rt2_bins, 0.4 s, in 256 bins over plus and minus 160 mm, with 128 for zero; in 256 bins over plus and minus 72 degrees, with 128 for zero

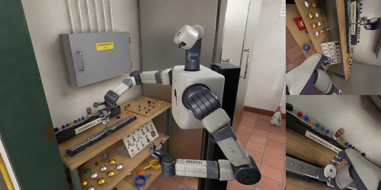R 559 -249 102, 0 0 -100, 60 -80 0, 34, tips 14 19 124, 24 69 126, 6 68 125, -10 43 57, -22 42 52. L 215 -46 53, -29 -92 26, -64 38 66, 96, tips 15 12 123, 21 -106 124, 4 -106 125, -13 -107 122, -28 -104 102. Base. Camera 313 818 662, -2 -94 -34, -100 4 -4

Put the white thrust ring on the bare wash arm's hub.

0 128 128 120 128 128 128 204 128 128 128 128 128 128 128 128 128 128 128 128 128 128 128 128 128 128 128 128 128 0 128 128 128 128 128 128 128 128 128 128 128 128 128 128 128 128 128 128
